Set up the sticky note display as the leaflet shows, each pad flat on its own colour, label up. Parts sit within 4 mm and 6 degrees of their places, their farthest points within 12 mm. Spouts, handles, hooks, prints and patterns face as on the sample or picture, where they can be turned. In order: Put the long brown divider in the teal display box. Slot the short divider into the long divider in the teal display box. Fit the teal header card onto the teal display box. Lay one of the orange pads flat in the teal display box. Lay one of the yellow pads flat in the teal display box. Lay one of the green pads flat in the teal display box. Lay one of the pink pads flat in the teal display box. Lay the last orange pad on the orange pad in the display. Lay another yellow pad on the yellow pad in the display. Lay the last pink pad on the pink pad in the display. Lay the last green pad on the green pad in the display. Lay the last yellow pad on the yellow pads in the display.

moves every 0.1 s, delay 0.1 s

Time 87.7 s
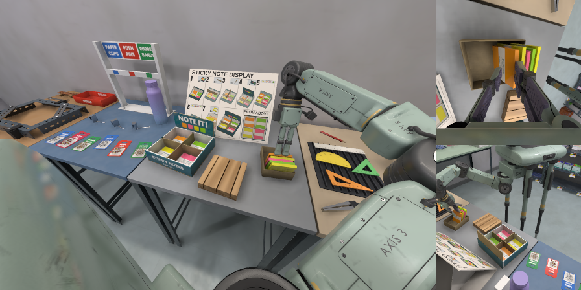C540 R558587349494594466484465408025e583543282

R503501516502500500500
R501496510508500498500
R500492503515500497500
R500492495517500497500
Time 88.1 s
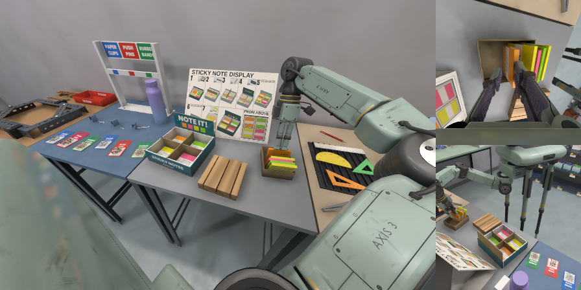C540 R559586354496596473484472405024e581543285

R499495490515500498500
R498498489514500498500
R498498490513500498500
R499498493507500499500
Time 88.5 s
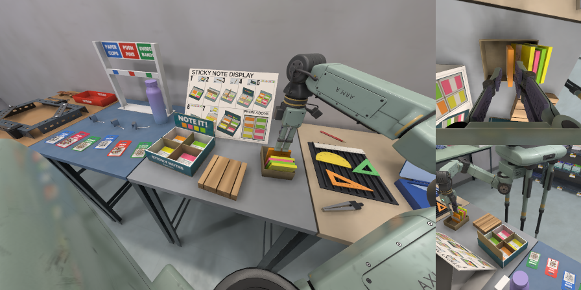C540 R558584350500600496483496402024e587539270

hold
R500500501500500501500
hold
R500502500
